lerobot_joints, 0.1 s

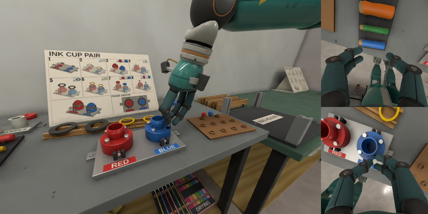R joints 79 72 -66 127 -102 72 -37, 422 -167 79, 23 17 -96, 38 -92 -7, 2, tips 0 -11 145, 12 10 147, -12 5 146. L joints 84 78 -65 121 -85 89 -10, 396 248 114, -1 2 -100, 29 -96 -2, 53, tips 0 36 146, 12 -35 146, -12 -35 146. Torso joints 468. Base. Head -23 20. Camera 193 -37 208, 86 -37 -34, -40 -92 0
{"right_j1.pos": 79.3, "right_j2.pos": 72.1, "right_j3.pos": -66.3, "right_j4.pos": 127.4, "right_j5.pos": -102.4, "right_j6.pos": 72.2, "right_j7.pos": -36.9, "right_grip.pos": 1, "right_thumb_x.pos": 0.0, "right_thumb_y.pos": -11.3, "right_thumb_z.pos": 145.3, "right_index_x.pos": 11.5, "right_index_y.pos": 10.3, "right_index_z.pos": 146.8, "right_middle_x.pos": -11.5, "right_middle_y.pos": 5.2, "right_middle_z.pos": 145.6, "left_j1.pos": 84.2, "left_j2.pos": 77.6, "left_j3.pos": -65.3, "left_j4.pos": 121.3, "left_j5.pos": -84.9, "left_j6.pos": 88.8, "left_j7.pos": -10.0, "left_grip.pos": 42, "left_thumb_x.pos": 0.0, "left_thumb_y.pos": 35.8, "left_thumb_z.pos": 145.6, "left_index_x.pos": 11.5, "left_index_y.pos": -35.1, "left_index_z.pos": 146.2, "left_middle_x.pos": -11.5, "left_middle_y.pos": -34.5, "left_middle_z.pos": 146.4, "t1.pos": 467.7, "forward.pos": 0.0, "left.pos": 0.0, "turn_left.pos": 0.0, "pan.pos": -23.4, "tilt.pos": 20.0}

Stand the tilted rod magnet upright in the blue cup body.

{"right_j1.pos": 86.7, "right_j2.pos": 64.6, "right_j3.pos": -70.1, "right_j4.pos": 120.2, "right_j5.pos": -95.8, "right_j6.pos": 83.7, "right_j7.pos": -36.4, "right_grip.pos": 0, "right_thumb_x.pos": 0.0, "right_thumb_y.pos": -6.3, "right_thumb_z.pos": 143.3, "right_index_x.pos": 11.5, "right_index_y.pos": 4.6, "right_index_z.pos": 144.7, "right_middle_x.pos": -11.5, "right_middle_y.pos": 4.1, "right_middle_z.pos": 145.6, "left_j1.pos": 84.4, "left_j2.pos": 77.8, "left_j3.pos": -65.1, "left_j4.pos": 121.5, "left_j5.pos": -84.8, "left_j6.pos": 88.9, "left_j7.pos": -9.9, "left_grip.pos": 42, "left_thumb_x.pos": 0.0, "left_thumb_y.pos": 36.4, "left_thumb_z.pos": 145.5, "left_index_x.pos": 11.5, "left_index_y.pos": -35.7, "left_index_z.pos": 146.2, "left_middle_x.pos": -11.5, "left_middle_y.pos": -34.7, "left_middle_z.pos": 146.4, "t1.pos": 466.8, "forward.pos": 0.1, "left.pos": 0.0, "turn_left.pos": 0.0, "pan.pos": -23.3, "tilt.pos": 20.0}
